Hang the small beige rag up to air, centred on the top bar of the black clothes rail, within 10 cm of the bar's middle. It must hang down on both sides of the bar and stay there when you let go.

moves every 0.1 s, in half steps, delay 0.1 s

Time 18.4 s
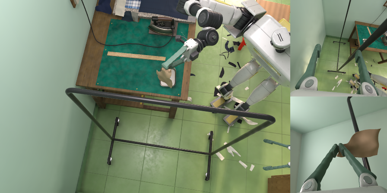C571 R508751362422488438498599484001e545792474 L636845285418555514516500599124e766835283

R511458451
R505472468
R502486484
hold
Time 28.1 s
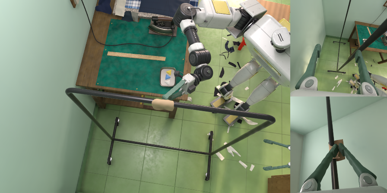C571 R509789341423477440495595470001e540805466 L636845285418555514516500599124e766836283

hold
R500500500
hold
hold
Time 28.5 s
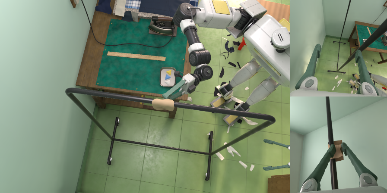C571 R509790341423477440495595470022e540805466 L636845285418555514516500599124e766836283

R500504503500500500516
R501516513
R504530527500500500540
R508536551e494498545
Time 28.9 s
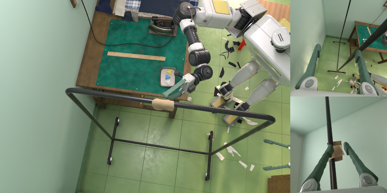C571 R510792343423477440495595470040e540805467 L636845285418555514516500599124e766835283

R510532571500500500540
R513522585500500500538
R513516591500500500540
R512510586500500500528
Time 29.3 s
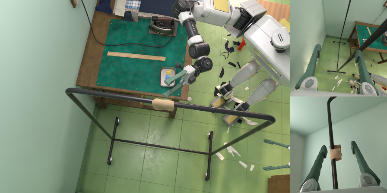C571 R512799359423477440495595470094e539806481 L636845285418555514516500599124e766836283

R510504577500500500523
R508502559
R505500540
R503500520
